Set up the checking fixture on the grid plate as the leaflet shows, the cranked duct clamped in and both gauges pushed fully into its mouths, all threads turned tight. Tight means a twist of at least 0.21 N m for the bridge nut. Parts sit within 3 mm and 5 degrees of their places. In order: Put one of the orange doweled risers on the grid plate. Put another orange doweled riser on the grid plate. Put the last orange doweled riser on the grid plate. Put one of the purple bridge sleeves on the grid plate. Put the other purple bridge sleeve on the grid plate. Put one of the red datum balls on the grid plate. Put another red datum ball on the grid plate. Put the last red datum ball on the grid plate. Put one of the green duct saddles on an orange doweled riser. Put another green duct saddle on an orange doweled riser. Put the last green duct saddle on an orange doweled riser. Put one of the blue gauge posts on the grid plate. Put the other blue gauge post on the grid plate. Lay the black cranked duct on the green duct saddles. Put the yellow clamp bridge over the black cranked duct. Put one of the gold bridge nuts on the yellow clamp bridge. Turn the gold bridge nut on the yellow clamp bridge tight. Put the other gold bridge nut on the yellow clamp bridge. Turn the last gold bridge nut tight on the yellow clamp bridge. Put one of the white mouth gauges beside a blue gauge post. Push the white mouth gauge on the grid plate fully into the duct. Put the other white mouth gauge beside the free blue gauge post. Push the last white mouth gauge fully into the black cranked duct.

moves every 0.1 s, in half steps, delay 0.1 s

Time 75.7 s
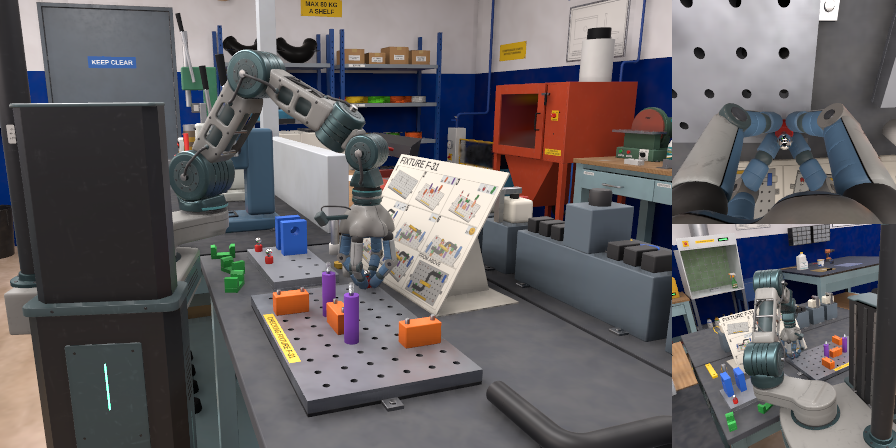C513 R514589523500600499544500590013t500484656i516500657m500517657r484500656e458485548

Rt500497500i503500500m500503500r497500500
Rt500495500i505500500m500505500r495500500
Rt500488500i512500500m500512500r488500500
Ri514500500m500514500r490500500
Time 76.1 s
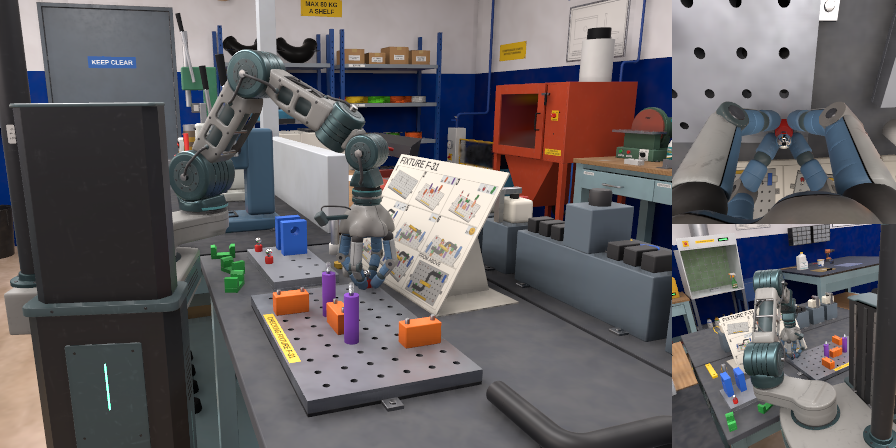C513 R514589523500600500544500590019t500481657i519500657m500519657r481500657e458485548

Ri513500500m500514500
Ri510500500m500510500
Rt500500501i505500501m500506501r499500501
Rt500501500i501500500m500503500r501500500
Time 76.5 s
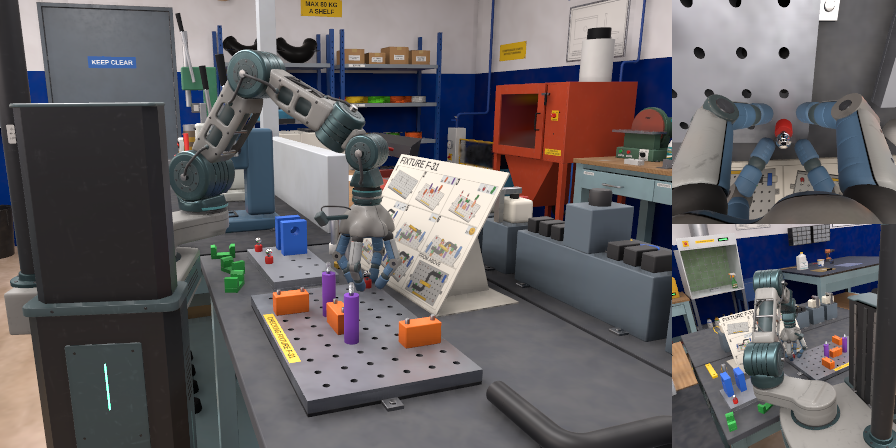C513 R514589523500600499544500590043t500470657i533500657m500533657r471500657e458485548

Rt500506498i489500497m500490497r510500497
Rt500512495i479500493m500479493r518500492
Rt500513494i477500491m500476491r521500490
R498496499t500510496m500483493r514500493
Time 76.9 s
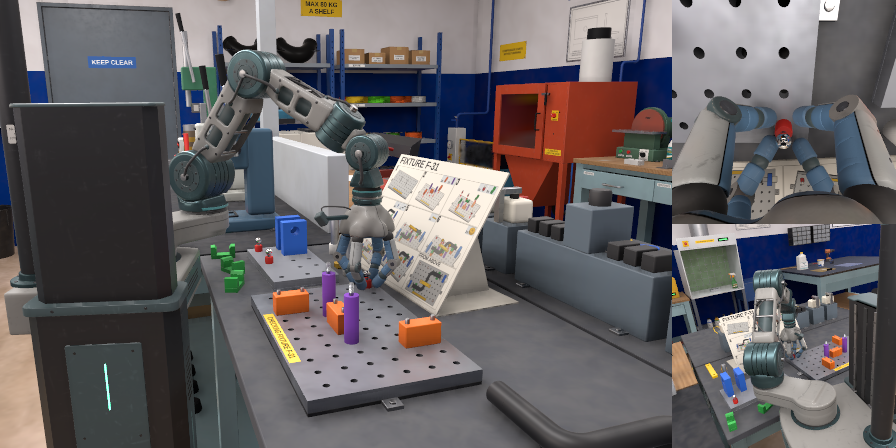C513 R514589523500600499544500590025t500478654i522500653m500523653r482500653e458486548

R498476499t500490504i511500505m500511505r485500506
R500454500t500491505i508500505m500510506r490500506
R496444505t500498501i499500501m500501502r500500501
R490448510t500510496i485500494m500486494r516500493
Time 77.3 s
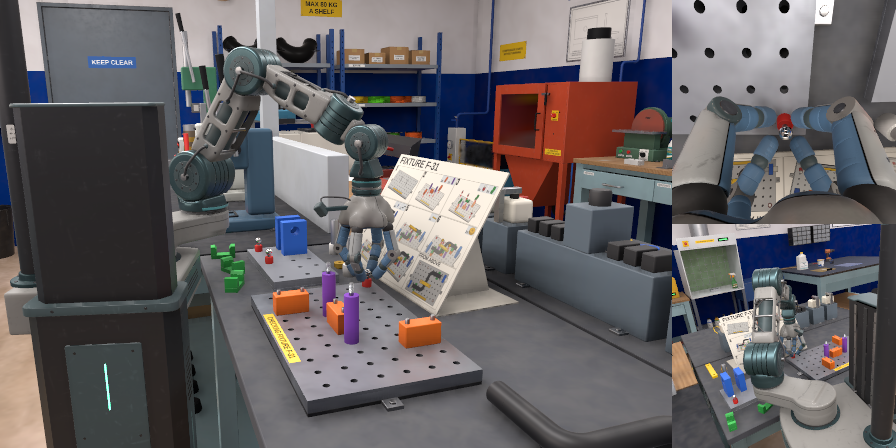C513 R514582523500600499544500590032t500474657i525500656m500525655r476500656e456484549

R468462526502496501500t500513494i481500491m500481491r520500490
R447478545502494501500t500497502i503500502m500503502r497500502
R424488566500490500500t500491505i512500507m500512507r486500507
R410492578500488500500i514500507m500513507
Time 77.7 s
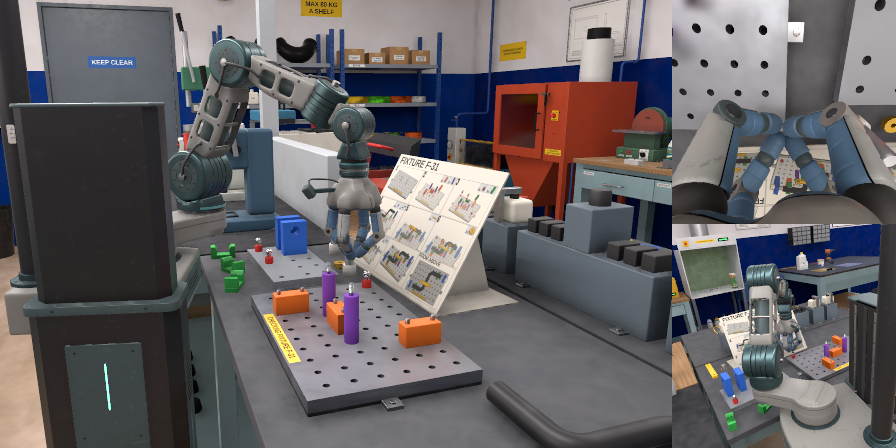C513 R506576530500600500541500591015t500481654i514500652m500515652r487500652e447480554

R402494582500486500500t500496502
R401496583500486503500
R400496585500486503500
R402496584500484503500
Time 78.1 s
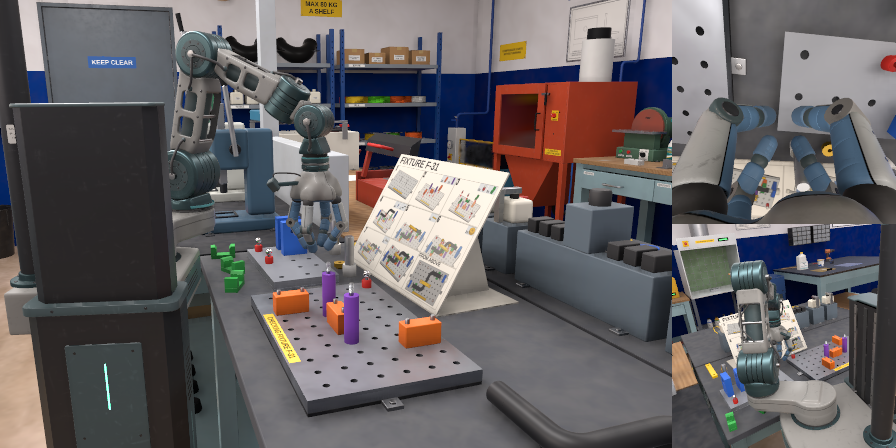C513 R485574548501600500532500595031t500475657i525500657m500525658r475500658e427474565

R405496581499486502500
R411498576499488502500
R423504567502490501500
R438510553502492501500
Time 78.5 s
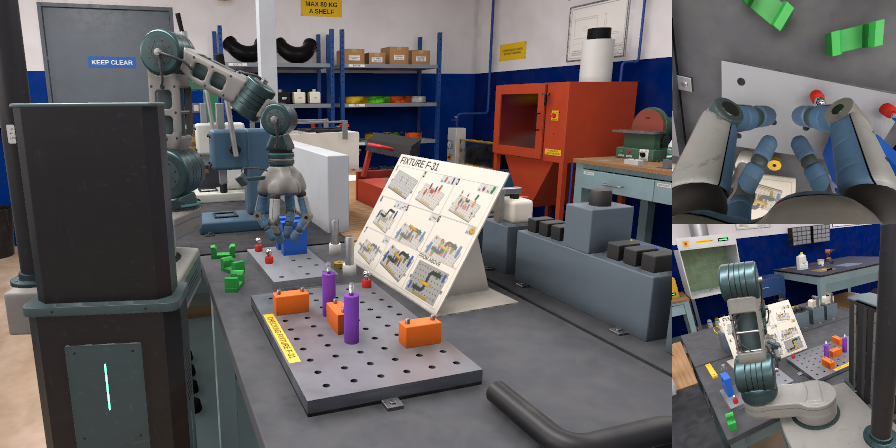C513 R465574564501600499522501597031t500475657i525500657m500525658r475500658e405473572

R459518535
R478522519500498503500
R492516507
hold
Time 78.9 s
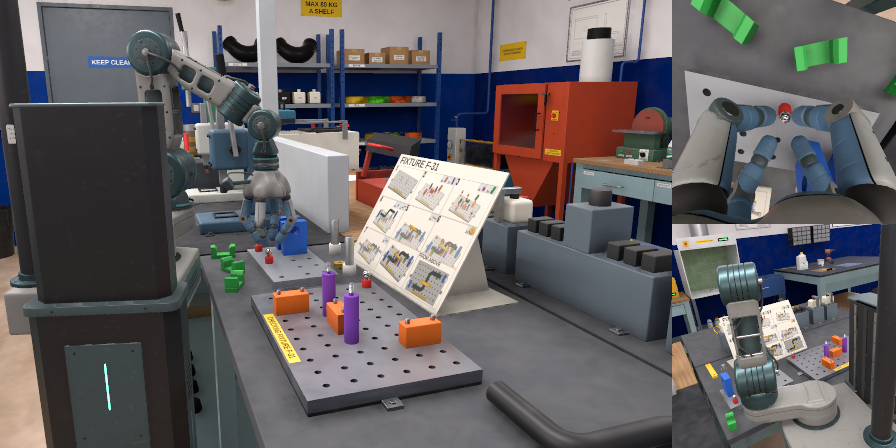C513 R458578571500600500520500598032t500475657i525500657m500525658r475500658e397473573

hold
hold
hold
hold
R500524500
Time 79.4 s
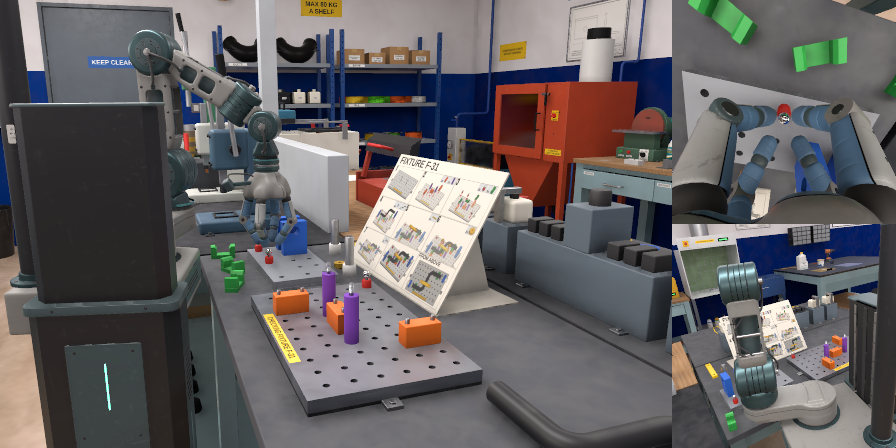C513 R458578571500600500520500598032t500475657i525500657m500525658r475500658e398473573

R500548500
R500556500
R500546500
R498528499
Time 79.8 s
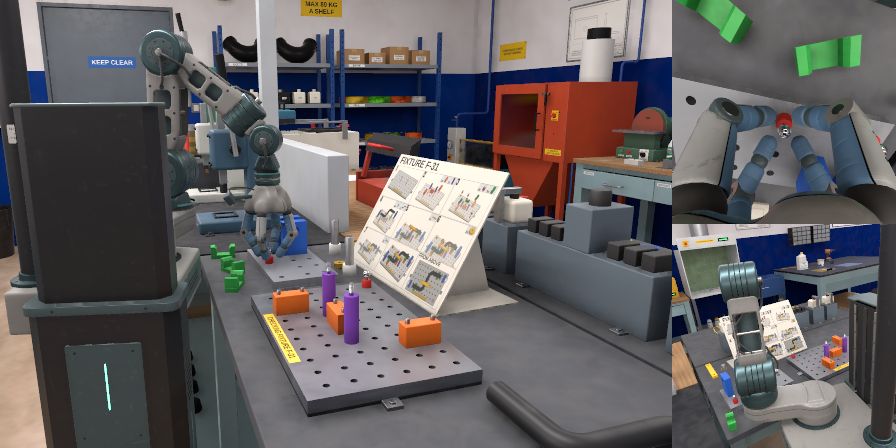C513 R458587571499600500520500598032t500475657i525500657m500525658r475500658e404473573

hold
R500500500
Rt500506500i494500500m500494500r506500500
Rt500512500i488500500m500488500r512500500
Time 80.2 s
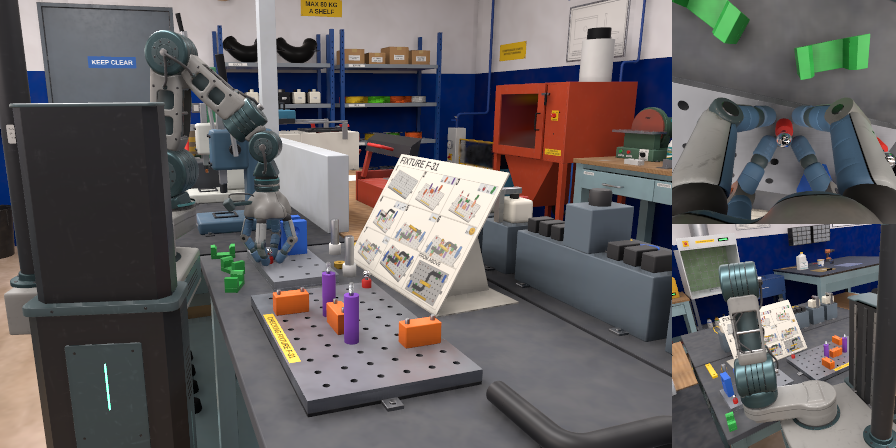C513 R458589571500600500520500598031t500475657i525500657m500525658r475500657e407473573

Rt500512500i488500500m500488500r512500500
Rt500502499i497500499m500497499r503500499
Rt500505496i491500494m500490494r509500494
Rt500511493i482500489m500482489r518500489
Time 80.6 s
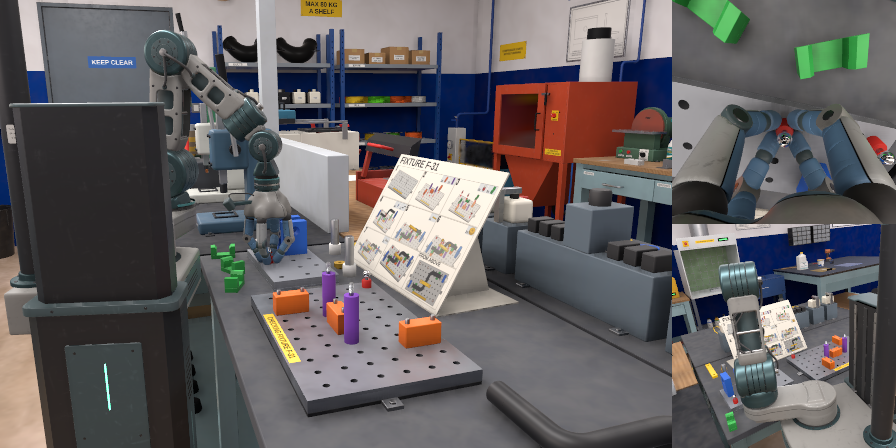C513 R458589571500600500520500598017t500482658i519500658m500518658r482500658e407473573

Rt500514492i478500487m500478487r522500487
hold
hold
hold
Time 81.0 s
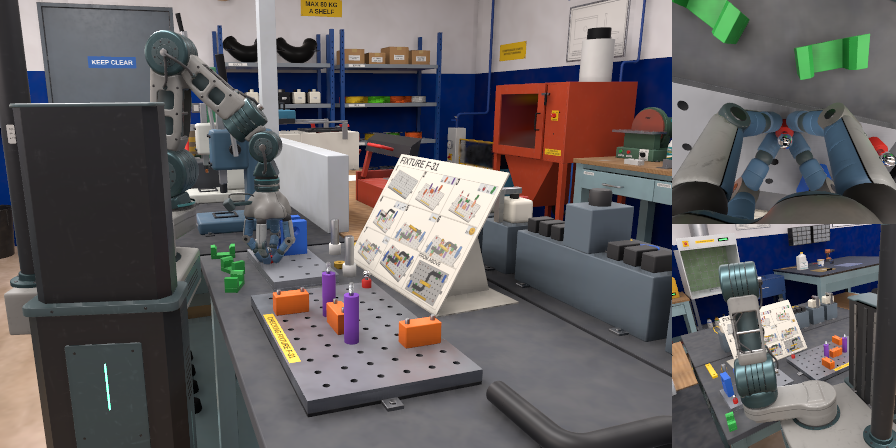C513 R458589571500600500520500598014t500484656i517500657m500517657r484500657e407473573

R500480500t500512494
R502460497
R514448485
R529450467
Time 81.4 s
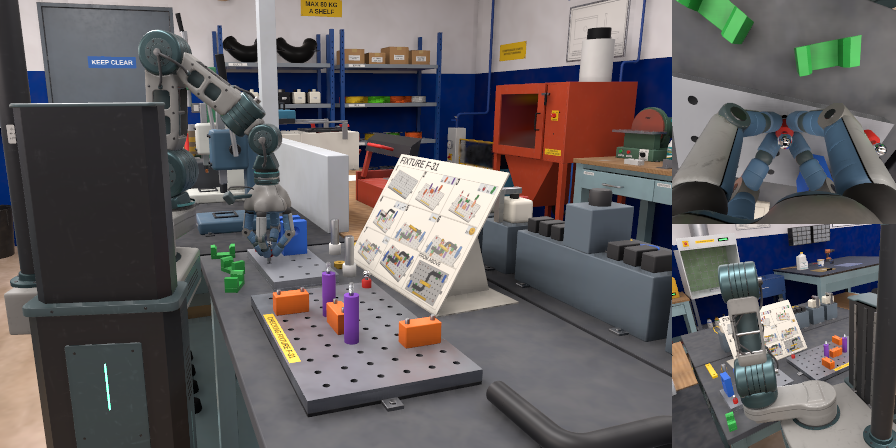C513 R458584570500600500519500598014t500484656i517500657m500517657r484500657e403473573

R553464439
R571480418
R584494403
R589502397
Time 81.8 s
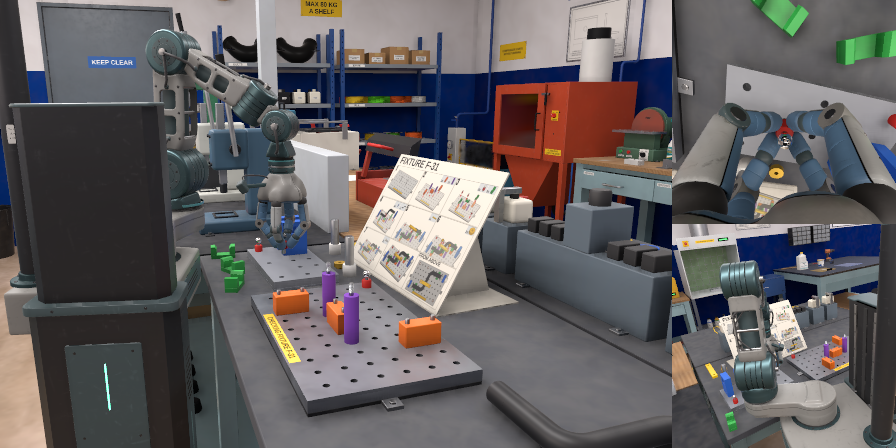C513 R470577556500600500520500598014t500484656i517500657m500517657r484500657e409473571

R590504395e601516455
R590502395e597522450
R589502397500500497500
R590502395
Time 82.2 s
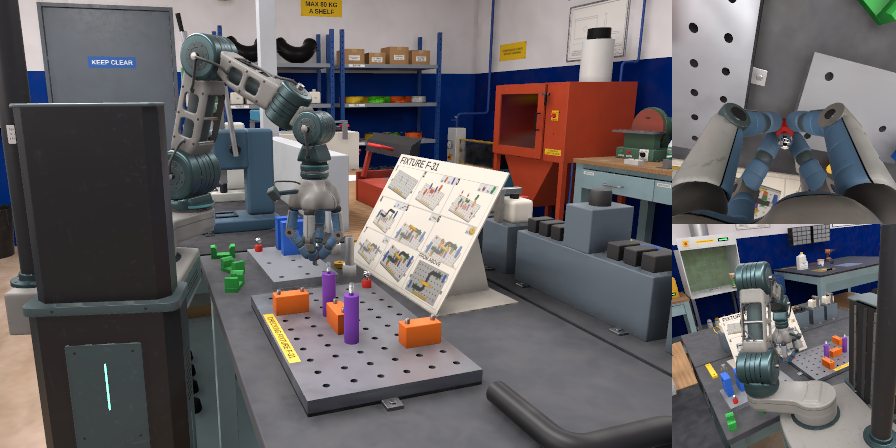C513 R489578535499600500519500598014t500484656i517500657m500517657r484500657e430476562

R590504395
R592502396
R590502400
R584504403
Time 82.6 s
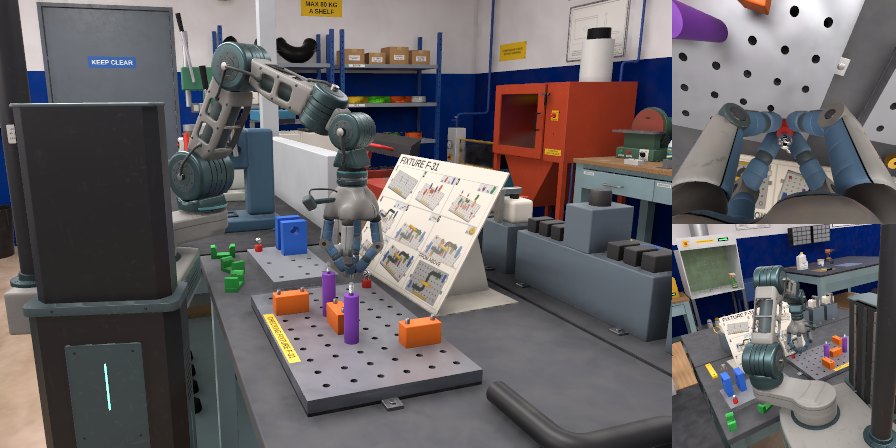C513 R508578513499600500519500598014t500484656i517500657m500517657r484500657e450482548

R572510417
R557516433
R536524462
R516528485
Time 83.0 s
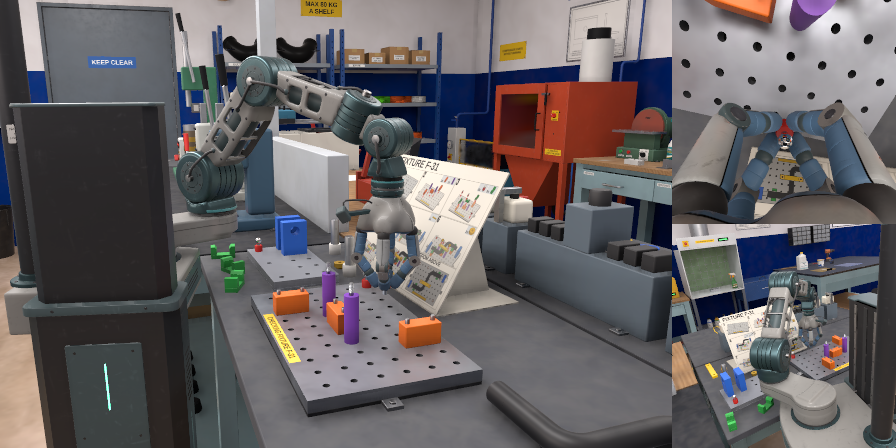C513 R522581496499600500519500598014t500484656i517500657m500517657r484500657e465490534

R505520496
hold
hold
hold
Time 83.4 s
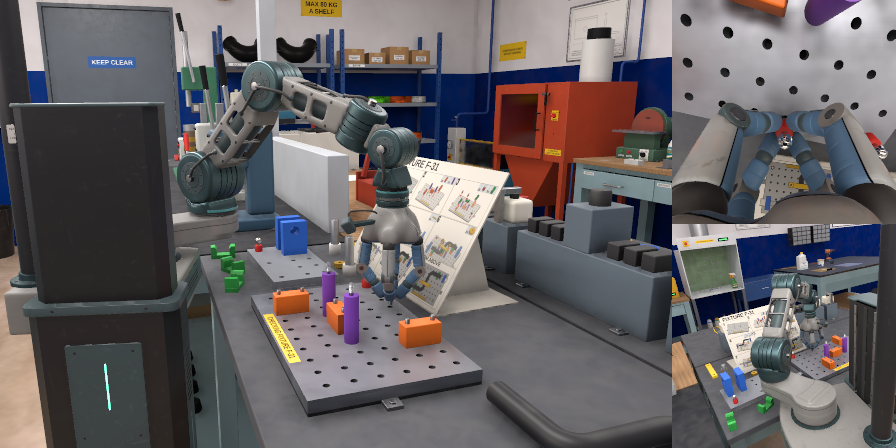C513 R524584495500600500519500598014t500484656i517500657m500517657r484500657e468492531

hold
hold
R499500502
R499504502
R499506502
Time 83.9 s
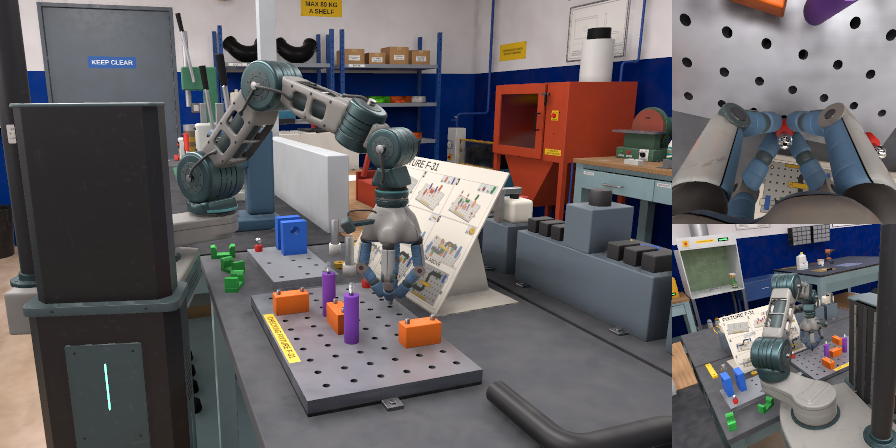C513 R524584495500600500519500598014t500484656i517500657m500517657r484500657e467492532

R500508500
R500508500
R500510500
R500510500
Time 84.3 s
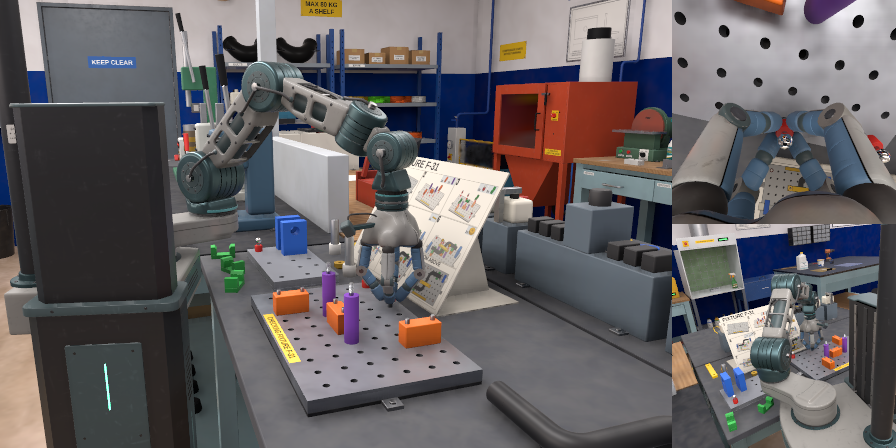C513 R524586495500600500519500598014t500484656i517500657m500517657r484500657e468492531

R499510502
R499508502
R499508502
R500508500
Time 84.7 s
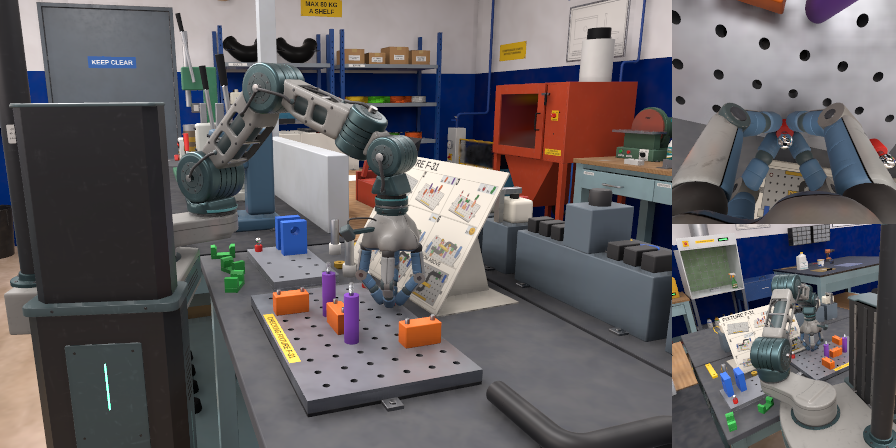C513 R524588495500600500519500598014t500484656i517500657m500517657r484500657e468493531

hold
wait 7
Rt500506497i488500494m500488494r512500494
R499500502499500502500t500501500i499500500m500499500r501500500
Rt500498500i502500500m500502500r498500500
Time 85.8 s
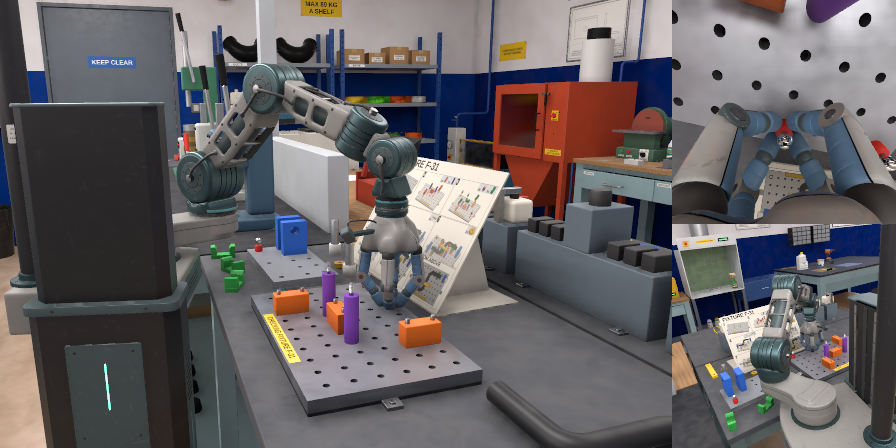C513 R524589495500600500519500598014t500483656i517500657m500517657r484500657e469493531

Rt500496500i504500500m500504500r496500500
Rt500491500i509500500m500510500r490500500
Rt500488500i511500500m500513500r487500500
Rt500491500i508500500m500513500r486500500
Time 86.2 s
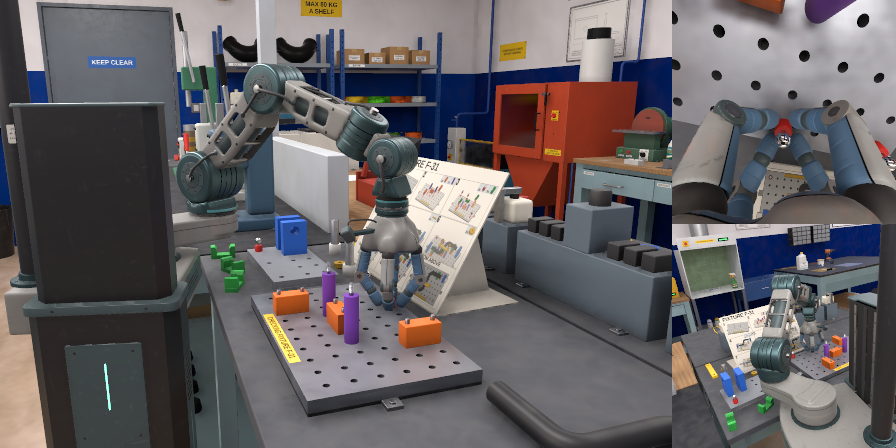C513 R523589495500600499519501598026t500477657i523500657m500522657r478500657e469493531

Rt500496500i505500500m500511500r489500500
Rr492500500
Rt500500501m500504501r497500501
Ri501500501r503500501
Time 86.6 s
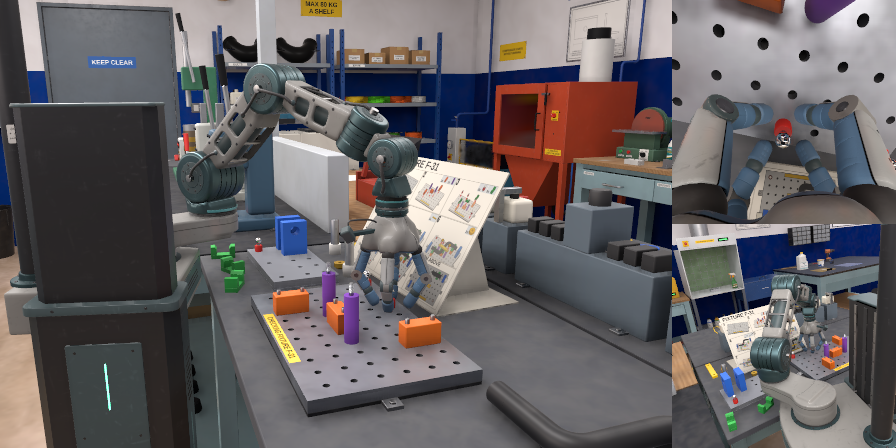C513 R523589495500600499519501598044t500471657i529500657m500534657r465500657e469493531

Rm500500502r505500501
Rt500504499i494500498m500496499r505500498
Rt500510496i485500494m500486495r513500494
R500490500t500499500i501500500m500496500r501500500
